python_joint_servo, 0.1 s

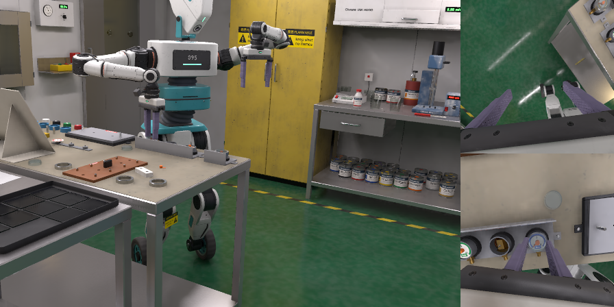R joints 79 71 -88 129 -98 85 133, 339 -284 55, -1 0 -100, -97 -26 1, 43. L joints 126 51 -101 112 -63 97 -119, 382 219 272, 0 0 -100, 0 -100 0, 128. Torso joints 359. Base. Camera 2217 -1032 512, -82 51 -25, 51 86 5
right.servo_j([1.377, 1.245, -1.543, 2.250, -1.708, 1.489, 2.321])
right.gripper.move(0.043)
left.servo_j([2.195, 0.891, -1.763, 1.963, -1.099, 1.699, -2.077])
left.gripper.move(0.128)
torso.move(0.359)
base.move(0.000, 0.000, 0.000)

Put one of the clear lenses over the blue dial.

right.servo_j([1.366, 1.246, -1.548, 2.246, -1.721, 1.476, 2.318])
right.gripper.move(0.035)
left.servo_j([2.194, 0.889, -1.763, 1.960, -1.099, 1.700, -2.077])
